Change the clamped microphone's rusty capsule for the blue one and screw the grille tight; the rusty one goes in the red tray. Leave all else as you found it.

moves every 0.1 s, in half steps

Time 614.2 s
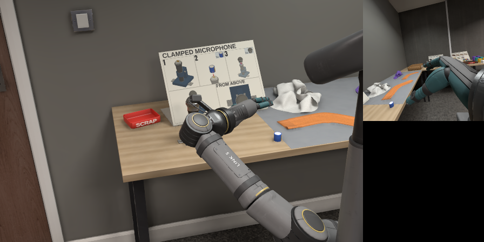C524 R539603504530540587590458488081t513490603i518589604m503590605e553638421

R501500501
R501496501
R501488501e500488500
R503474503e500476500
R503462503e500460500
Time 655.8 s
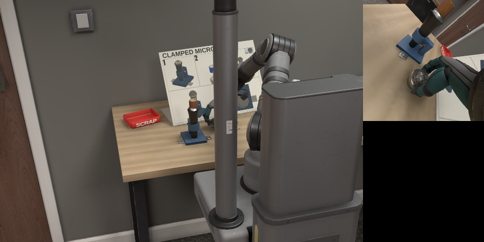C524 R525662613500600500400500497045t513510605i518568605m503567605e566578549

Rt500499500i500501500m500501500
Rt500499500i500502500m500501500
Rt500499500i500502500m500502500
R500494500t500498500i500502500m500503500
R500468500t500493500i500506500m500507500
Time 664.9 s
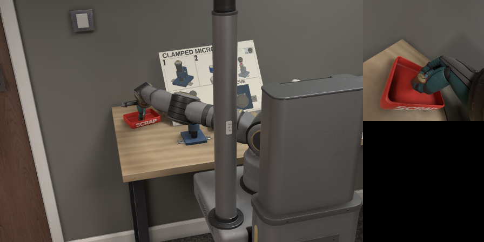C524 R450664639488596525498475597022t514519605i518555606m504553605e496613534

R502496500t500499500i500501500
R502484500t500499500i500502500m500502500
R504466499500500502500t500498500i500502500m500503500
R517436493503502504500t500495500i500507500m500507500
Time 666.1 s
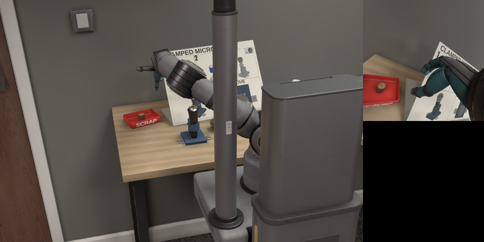C524 R472625630481593532515471594049t513509605i518570605m504570605e498584516

R618462452494524503500
R624478449494526501500
R626490448492528499500
R626496448491528497500
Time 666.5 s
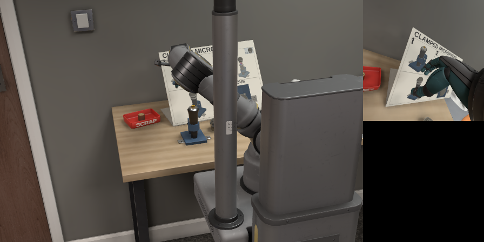C524 R493622621485594531529474592049t513509605i518570605m504570605e503576505

R626498448491528497500
R626500448493528497500
R627500446493528497500
R627498446495526497500
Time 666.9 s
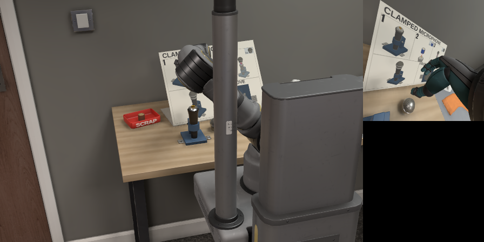C524 R515622612491595530544477587049t513509605i518570605m504570605e505573497

R626498448495526497500
R626498448496528499500
R626500448494528499500
R626506448493528497500
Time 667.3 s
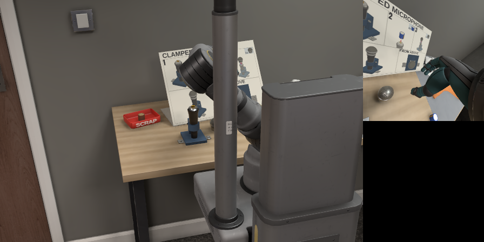C524 R537622602496596528557479580049t513509605i518570605m504570605e508571492

R624516451491528497500
R620532453488526498500
R614548454486526500500
R605566460482522501500
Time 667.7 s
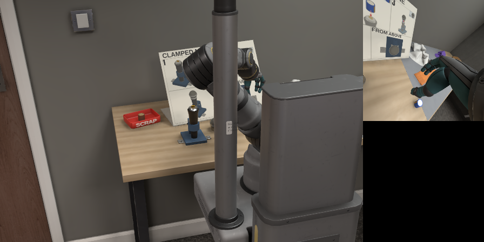C524 R558629594500598521568485571049t513509605i518570605m504570605e510570493

R596582463478520501500
R584594469474518502500
R575600472474516502500
R561590478478514501500
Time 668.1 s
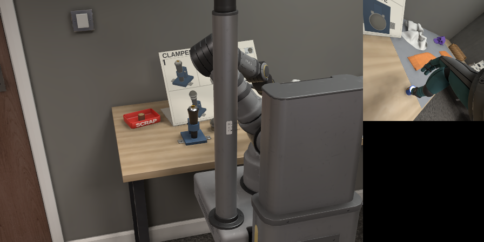C524 R572645588500600507576496565049t513509605i518570605m504570605e515566505

R548574483482510501500
R529544490
R514520496494502501500
hold
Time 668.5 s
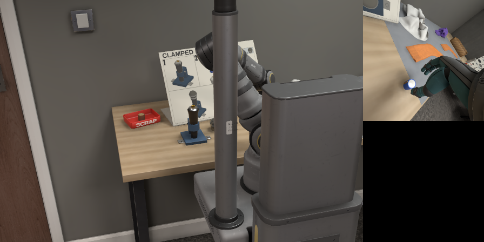C524 R577653586500600500578500563049t513509605i518570605m504570605e518565514

hold
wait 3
R500502502
hold
hold
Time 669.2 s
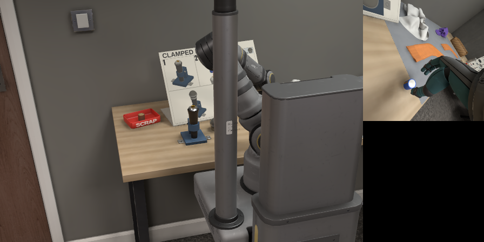C524 R577653586500600500578500563049t513509605i518570605m504570605e518565514

hold
R502528500500504500500t500502500i500498500m500498500
R504556497500506500500t500505500i500497500m500499500
R504568497t500502500i500498500m500498500
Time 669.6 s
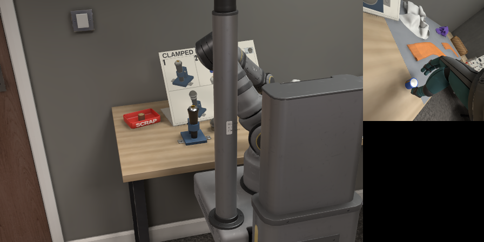C524 R577657586500600500579500561046t513511605i518568605m504569605e518566517

R502558498t500504500i500497500
R500534500t500499500i500500501
R500516500i500501500
Ri500501500
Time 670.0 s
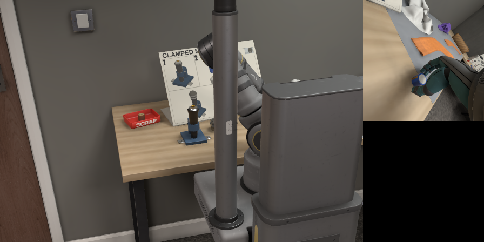C524 R577665585500600500580500561043t513512605i518567606m504568605e520567523

hold
hold
Rt500505500i500495500m500495500
hold
Rt500505500i500495500m500495500
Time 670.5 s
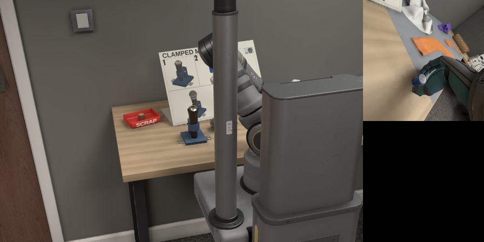C524 R578665585500600500580500561037t513514605i518564605m504564605e520567523

Rt500505500i500495500m500495500
Rt500504500i500495500m500495500
Rt500505500i500495500m500495500
Rt500505500i500495500m500495500
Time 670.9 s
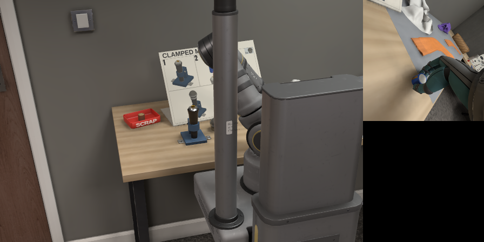C524 R578665585500600500580500561027t513519605i517558605m504558605e520567523

Rt500505500i500495500m500495500
Rt500500499i500499500m500495500
Rt500504499i500498499m500499499
Rt501510498i500495499m500499499
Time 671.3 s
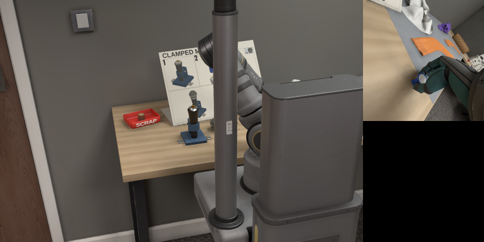C524 R578665585500600500580500561023t513520605i518556605m504555606e520567523

Rt501513497i500493498m500499499
Rt501511497m500497499
Ri500492498e490506502
Rm500496499
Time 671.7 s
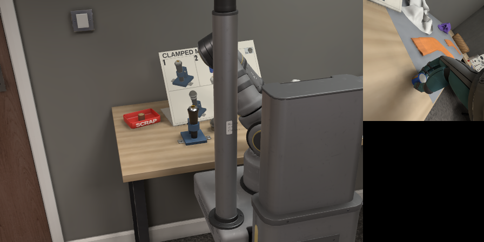C524 R578665585500600500580500560021t513522604i518556605m504555605e519567523

R500484502t500510498i499492498
R498460502502500500500t501511498
R486430502506496499500
R470406501514490498500t501512497e466498408
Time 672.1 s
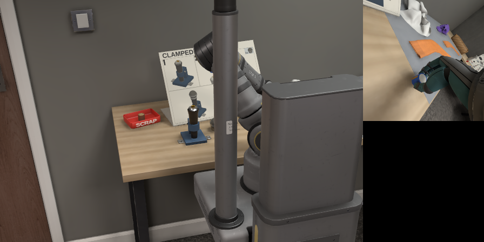C524 R577659585500600501579499561021t513522605i518556605m503555605e517567518

R456390501520486497500t501513497i500491498
R448384502524482496500t501514496m500496498
R440386505524480496500i499490497
R432392506523478494500
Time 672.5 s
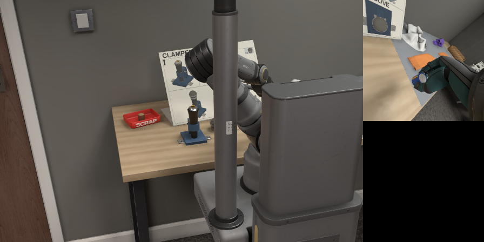C524 R568640586501599514573489568020t513522604i518556606m503555605e511568498

R420402506517476493500
R406414508511470492500e478538422
R395434512503466493500e477540443
R385452514495462493500e474538463
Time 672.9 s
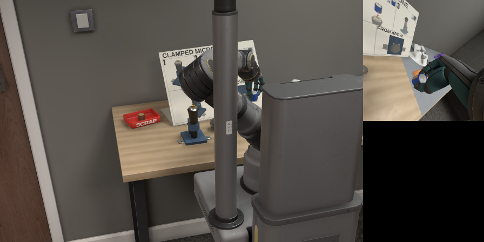C524 R553624587502597523560481578020t513522604i517555605m503555605e507575484

R377472517489460494500e481528481
R373486517483460495500e495508493
R371498518481458497500
R373502517479458497500
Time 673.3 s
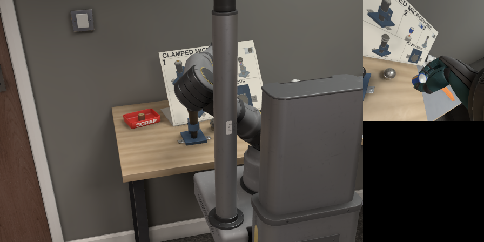C524 R531620589502599515539485591020t513522604i517555605m503555605e505578481

R375508517480458499500
R377514517480460499500
R395522516482464501500
R419530512486472502500
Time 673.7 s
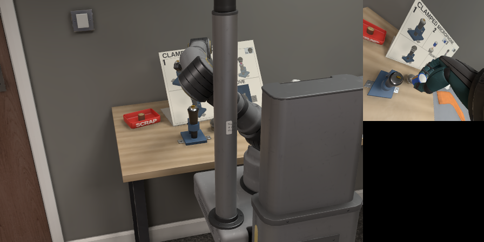C524 R509622591501600504516496599020t513522604i517555605m503555605e508573485

R449528508492482503500
R474518504
R492506503
hold
